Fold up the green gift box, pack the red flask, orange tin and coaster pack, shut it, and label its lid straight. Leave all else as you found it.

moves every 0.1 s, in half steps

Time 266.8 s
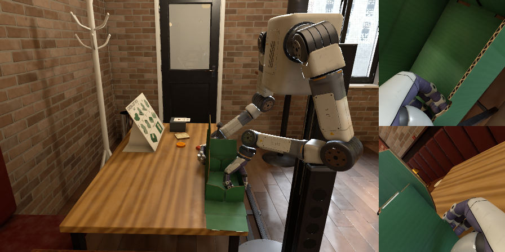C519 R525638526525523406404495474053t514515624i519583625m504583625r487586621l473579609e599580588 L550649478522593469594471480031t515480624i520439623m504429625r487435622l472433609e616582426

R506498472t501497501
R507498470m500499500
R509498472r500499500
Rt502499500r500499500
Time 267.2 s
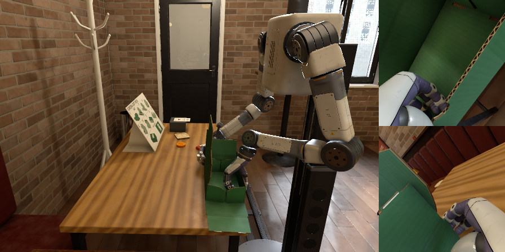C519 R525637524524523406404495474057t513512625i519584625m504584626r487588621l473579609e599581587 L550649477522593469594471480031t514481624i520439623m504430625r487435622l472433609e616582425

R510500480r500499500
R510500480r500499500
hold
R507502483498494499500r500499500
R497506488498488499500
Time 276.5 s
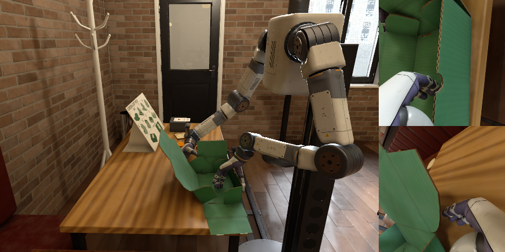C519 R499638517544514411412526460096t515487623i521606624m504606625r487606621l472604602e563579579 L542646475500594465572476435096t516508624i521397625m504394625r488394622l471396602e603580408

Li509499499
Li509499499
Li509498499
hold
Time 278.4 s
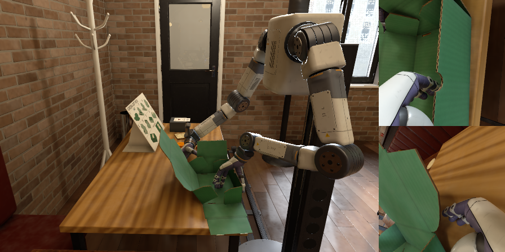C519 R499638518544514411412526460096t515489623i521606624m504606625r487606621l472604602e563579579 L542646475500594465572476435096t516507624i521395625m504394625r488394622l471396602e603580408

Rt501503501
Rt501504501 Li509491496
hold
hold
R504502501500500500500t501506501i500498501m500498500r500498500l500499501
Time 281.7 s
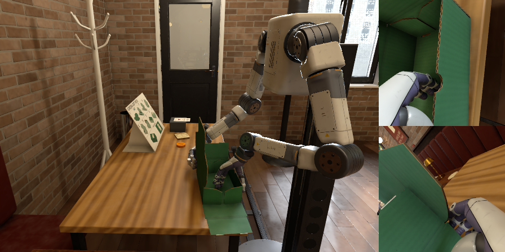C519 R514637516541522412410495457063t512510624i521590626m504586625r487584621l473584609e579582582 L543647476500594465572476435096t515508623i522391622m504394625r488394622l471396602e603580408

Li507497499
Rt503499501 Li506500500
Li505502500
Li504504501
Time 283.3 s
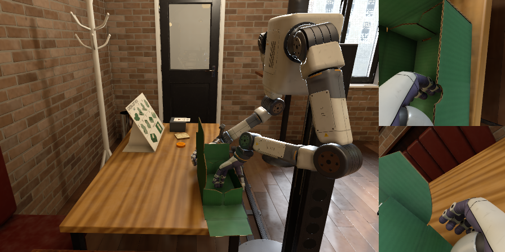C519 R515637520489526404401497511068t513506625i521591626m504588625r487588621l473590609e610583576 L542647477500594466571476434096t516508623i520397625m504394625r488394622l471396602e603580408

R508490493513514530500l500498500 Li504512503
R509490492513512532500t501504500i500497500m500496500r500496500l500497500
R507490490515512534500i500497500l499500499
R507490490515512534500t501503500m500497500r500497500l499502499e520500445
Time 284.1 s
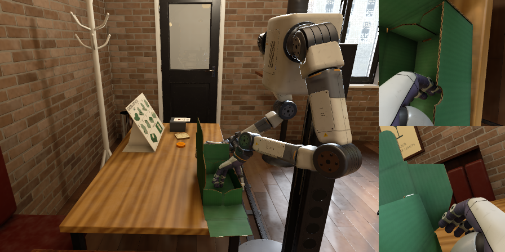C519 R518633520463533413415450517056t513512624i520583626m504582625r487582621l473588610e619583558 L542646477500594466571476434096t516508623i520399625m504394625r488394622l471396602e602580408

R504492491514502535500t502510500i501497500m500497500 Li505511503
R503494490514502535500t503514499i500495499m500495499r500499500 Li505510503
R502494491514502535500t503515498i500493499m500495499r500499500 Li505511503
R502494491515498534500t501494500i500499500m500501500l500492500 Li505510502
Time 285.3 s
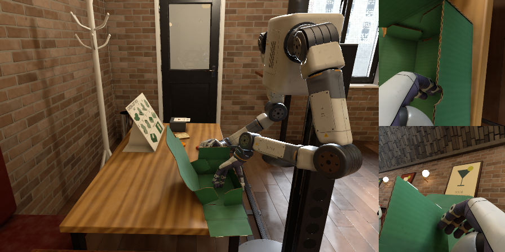C519 R521630516461535415465409478054t515510624i520579626m504579625r487580621l472582609e607586561 L542646476500594465572476435096t516508623i521399626m504394625r488394622l471396602e603580408

R497500490519470511500t501520498i500491499m500496499e466498549
R496502489520468507500t500498500i501502500m500501500e461496556
R497502488520468507500e460496547
R498502486520470507500t501490501i501506500
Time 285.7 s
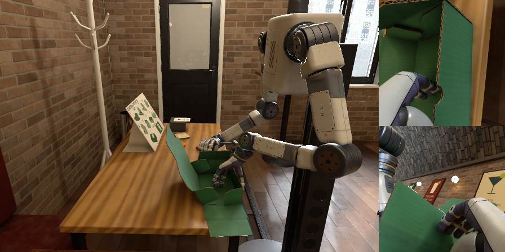C519 R522631515477545414479411459046t515517624i520578625m504578625r487580621l472582609e600586571 L542646476500594465572476435096t516508623i521399626m504394625r488394622l471396602e603580408

R497500488520468507500t500496500i501504500
R496500489520468507500i501503500m500501500r500501500
R496502489520468507500
R497502490515476506500
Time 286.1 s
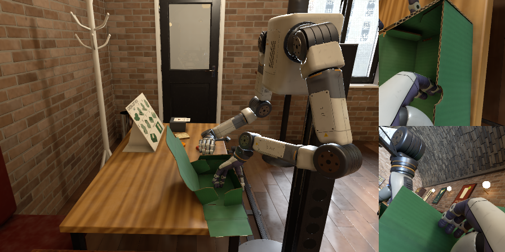C519 R522631513493556417495417445053t515513624i521583625m504580625r487581621l472582609e591585576 L542646476500594465572476435096t516508623i521399626m504394625r488394622l471396602e603580408

R498502496508488503500
R500502497i500498500m500501501
hold
hold
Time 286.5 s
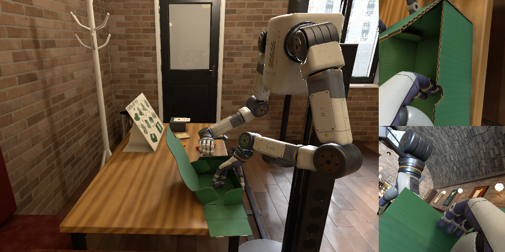C519 R522631513497558419500419442053t515513624i521582625m504580625r487581621l472582609e589585577 L542646476500594465572476435096t516508623i521399626m504394625r488394622l471396602e602580408

hold
R498504493515500504500t500503500i500499500m500499500r500499500l500499500
R498508489530500507500t500507500i500496500m500498500r500497500l500498500
R498510489536502509500t501513499i499494500m500497500
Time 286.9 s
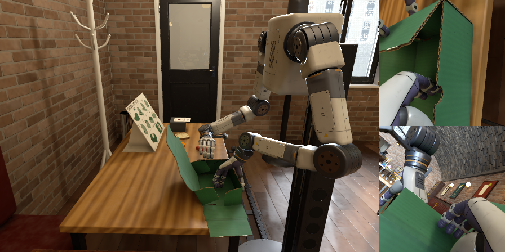C519 R522632512495568427502427432049t515516624i521581625m504580625r487579621l472581609e590584579 L542646476500594465572476435096t516508623i521399626m504394625r488394622l471396602e602580408

R499510492536502512500t500509499r500495500l500496500
R497510490536500512500t500505500i500495500r500496500l500495500
R497516488537500510500t500504500i500494500m500496500r500496500
R498522486539502511500r500497500l500497500 Li506509502
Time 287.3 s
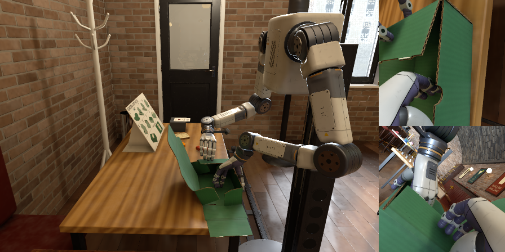C519 R522632512488583445508445417043t516522624i521581625m504579625r487574621l472576609e593582584 L542646476500594465572476435096t515508623i520399625m504394625r488394622l471396602e602580408

R498530486540504513500t500503500i500493500m500496500r500499500l500499500
R496542485541506515500t500504499i500492500m500495499
R494552485541508515500t500505499i500490501r500498500l500498500
R492562487543508517500t500506498i500490501m500495499 Lt500503500
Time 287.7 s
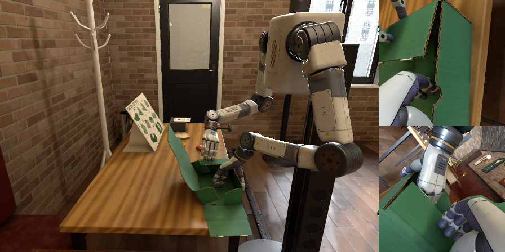C519 R522630511477589462511463408037t516525624i520581623m504574624r487572621l472574609e596581587 L542646476500593464572476435096t515508623i520397625m504394625r488394622l471396602e602580409

R491504496500500497500t500501500i500492502m500498500r500497500l500497500e500500500 L491504496501500498500t500504500
R488506499495498494500 Li507511503
Li504508502
Rt500502500i501495501m500499501r500498500l500498500 Li503504501
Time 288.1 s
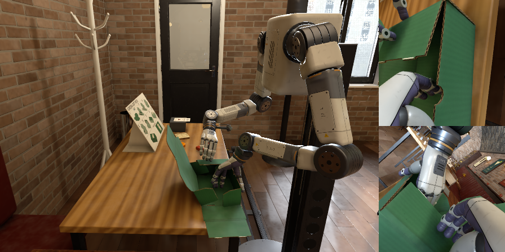C519 R520630510479589459511461409034t516525624i520575625m504573625r487570621l472572609e596581588 L541646476499594467573478435096t516515622i525405627m504394625r488394622l471396602e603580408

Rm500499500 Li501503500
Rt500503499i501495500m500498500 Lt499497501i499501500
Rt500503499i501494499r500498500l500498500 Li499499499
R500512503495502496500t500501500i501495499r500499500l501500500 L500512497t500501500i498497499
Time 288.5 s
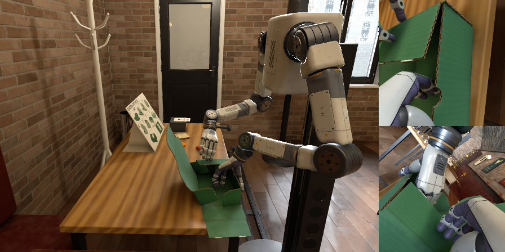C519 R521630510478589460511461409031t516527623i520575625m504571625r487568621l472570609e596581587 L541646476500594466572477435096t514512623i525406627m504394625r488394622l471396602e603579408

R501512506482502494500t500497501i501497500m500501500r500503500l500503500 L499520494t501500500i498498500
R500512507474502491500t500492501i501500500m500504500r500508500l500508500 L499526494t501500500i499498500
R497510508470502490500r500507500l500506500 L496534492i499497500
R494508508468502489500t500491500i500504500m500505500r500506500l500506500 L496536489i499492498
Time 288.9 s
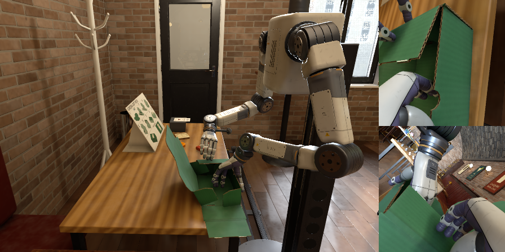C519 R521630511482581443507444418039t515520624i521575625m504575625r487575621l472577609e596581585 L541647478498595469572480434096t516514622i521412628m504394625r488394622l471396602e603579408

R492506507470502490500t500496500i500503500m500502500l500502500 Li499488497
R491508508471500489500t500496500i500505500m500504500r500504500l500504500 Lt500498501i500485497
R490510510471498486500i500504500 L497532483t500498501i501484497
R488512513472496484500t500497500i500506500m500503500r500503500l500504500 Li501483496
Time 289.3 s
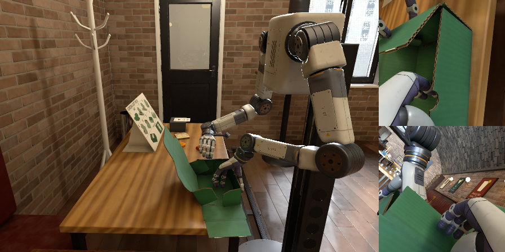C519 R521631513489568427501427432049t515515624i521580625m504579625r487579621l472581609e593583581 L541647478497595470572481433094t516512623i520411628m504394625r488394622l471396602e603579408

R489512512475496484500 Li501482495
R490508510477506488500 Lt499500500i502481495
R494504508480522490500i500499500 Li502481496
R500504507482530491500i500497500
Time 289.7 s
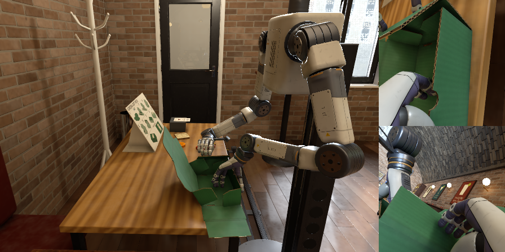C519 R521632515487555418490417446052t515514624i521583625m504580625r487580621l472583609e591584577 L541647478497595470572481433095t515512623i520410626m504394625r488394622l471396602e603579408

R498502506483532493500l500499500
R495504506483532493500i500497500 Li502481496
R495504506482534494500
R495504506482534494500i500498500
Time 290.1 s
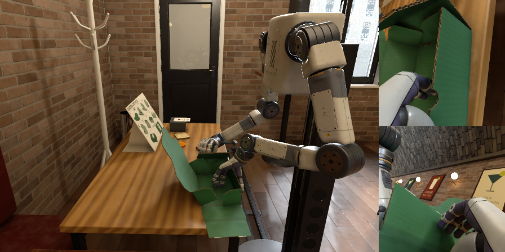C519 R520631516470545416475411462051t515513624i521580625m504580625r487580621l472582609e601585571 L541647477497595470572481433095t515512623i520410627m504394625r488394622l471396602e603579408

R496502505482532491500t500501500
R496504505482530487500 Li503481495
R494504505483526483500i500501500
R491504506482522477500i500501500e524498481 Li503481495
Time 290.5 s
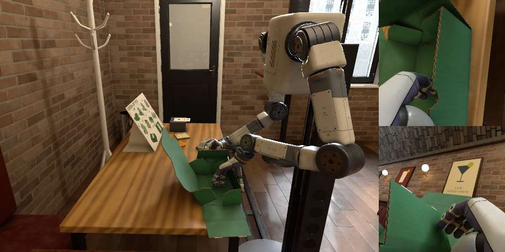C519 R520631518457538418459411480051t514513624i521579625m504580625r487580621l472582609e608585563 L541647477497595469572481433095t515512623i520409625m504394625r488394622l471396602e603579408

R491504506482520474500l500501500 Lt500501500i503481496
R491504506480520473500t502501500 Li502482497
R491506506480520473500t502499500i500502500m500502500r500502500l500502500 Li502483497
R488506506481516471500t503499501 Li502484498
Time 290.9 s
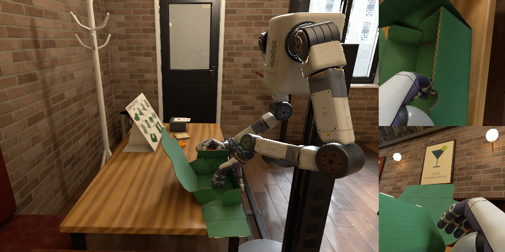C519 R519632519452536420441419499052t514513624i521581625m504581625r487581621l472584609e613584559 L541647477497595469572481433096t515513623i521409626m504394625r488394622l471396602e603579408

R484506505483512473500t503497501i500502500m500502500r500503500l501502500
R480506507486508472500t503495500i500503500m500503500r500504500l501503500 Lt499500500i502485498
R478506506486504472500t502496500r500502500
R476506505487500470500t501494500i500505500m500505500r500504500 Lt499499500
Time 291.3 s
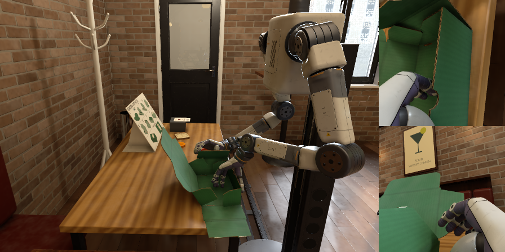C519 R516632521456536418426433510061t516508624i521584625m504584625r487585621l473587609e616584558 L541647477497595470572481433096t515513623i520410627m504394625r488394622l471396602e603579408

R474508505487500470500i500503500m500503500r500502500l500502500e495500526 Li502483496
R474508505486500472500t501493500i500505500m500505500r500506500l500505499
R475508507486500472500r500504500
R475506507485500469500t501493499i500506500m500506500r500506500l500505498
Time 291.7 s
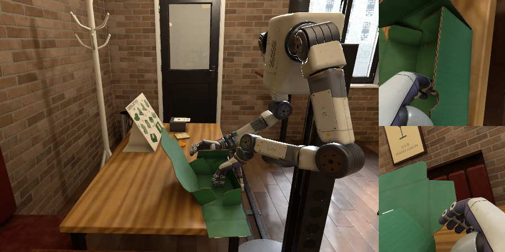C519 R512634522464536414414451516074t515500624i521589625m504589625r487590622l473591608e614584564 L541647477497595470572481433095t515512623i520410626m504394625r488394622l471396602e603579408

R475506507487500470500t501495499
R475508504487498470500t501494499i500505500m500505500r500505500l500505498
R475510504489496472500t501496500 Lt500500499
R473512500489490472500t501495500i500505500m500505500r500505500l499506497 Li502485498
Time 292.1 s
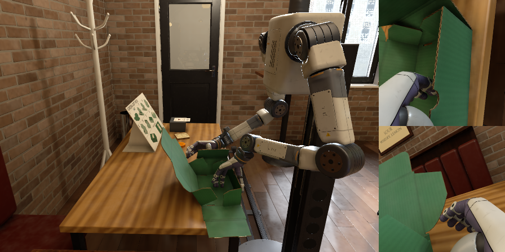C519 R508635523474534410406472517087t515493623i521595625m504595625r487595622l473596607e611584570 L541647477497595470572481433095t515512623i520410626m504394625r488394622l471396602e603579408

R471512496490484473500t501498500i500503500m500503500r500503500l499503499 Lt500499500
R470514493490482473500t501496499i500505500m500505500r500505500l499504498 Lt500498501
R470514493490482473500t501498500i500502500r500503500e434492553 Lt501496501
R469514495491480471500t501496499i499503501m501506501r500506500l500505497e430490548 Lt501495501
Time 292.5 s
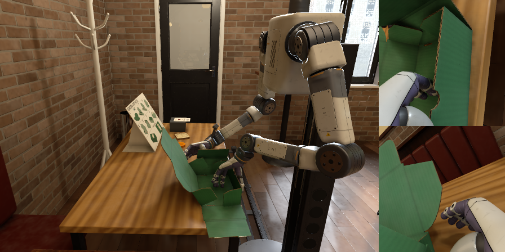C519 R504637521492531405400492505096t515488623i521600625m504600625r487601622l472600605e598583581 L541647477497595470572481433092t516509623i520410627m504394625r488394622l471396602e603579408

R469514495493480472500t501500500m501502500r500502500l500502499e429490535 Lt501496501
R469516495492482474500t501497498i500505499m500505500r500505500l500504498e429490522
R470516493492482474500i500505499m500504500l500502499 Lt499500500i503483496
R478512496494486481500t501500499l500502499 Lt499500500
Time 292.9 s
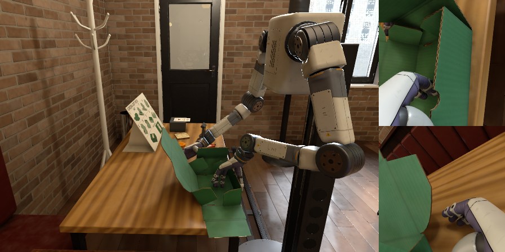C519 R499639520511524404401510491096t516485621i521606624m504606625r487606622l472604603e583581586 L541647477497595470572481433090t516507624i521410626m504394625r488394622l471396602e603579408

R487506498497494490500t504503501
Rt504506502 Lt499501500
Rt502507503
Rt499506502 Li502484498
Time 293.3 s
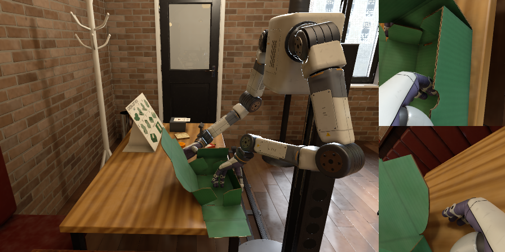C519 R499639520512523404401512490096t518490623i521605624m504606626r487606622l471605602e580580586 L541647477497595469572481434092t516508624i521409626m504394625r488394622l471396602e603579408

R496502499501500498500 Li502485498
Rt498502500
Li502485497
hold
hold
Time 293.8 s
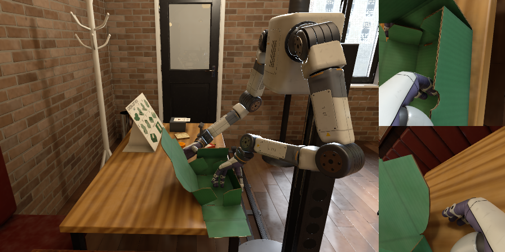C519 R499639520513524404401512490096t516492623i521605624m504606626r487606622l471605602e580580587 L541647477497595470572481433092t515508623i521410626m504394625r488394622l471396602e603579408

R493504500 Li501485498
Re507508483
Re516514472
Re518514469
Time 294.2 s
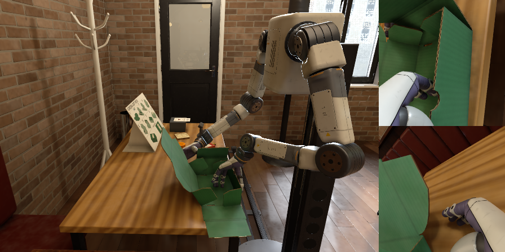C519 R499639520513524404401512490096t515492623i521605624m504606626r487606622l471605602e582582584 L541647478497595470572481433091t515508623i520411627m504394625r488394622l471396602e603579408

Re514512471
R496504499 Li502483496
Lt500500499
Li502482496
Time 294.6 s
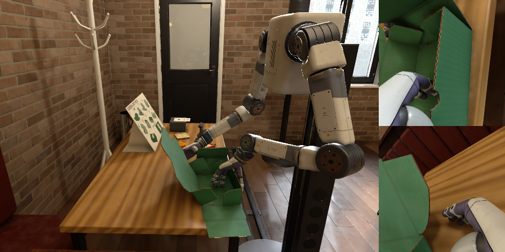C519 R499639520513524404401512490096t515492623i521605624m504606626r487606622l471605602e584583580 L541647477497595470572481433091t515508623i520410627m504394625r488394622l471396602e603579408

hold
Lt500499500
Lt500499501
hold
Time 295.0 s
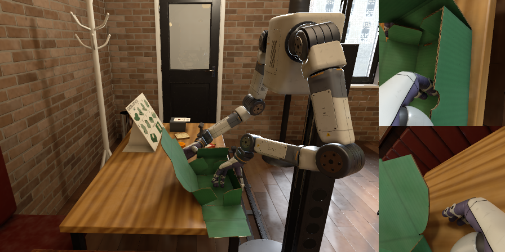C519 R499639520513524404401512490096t515492623i521605624m504606626r487606622l471605602e584583580 L541647477497595470572481433091t516508623i520410627m504394625r488394622l471396602e603579408

R492502491499492494500 L494530485489502492500
R488502486496480489500 L492530484489506492500i503482496
R484500481495474486500 Li503482496
R484500481495474484500t501500500 Lt499500499
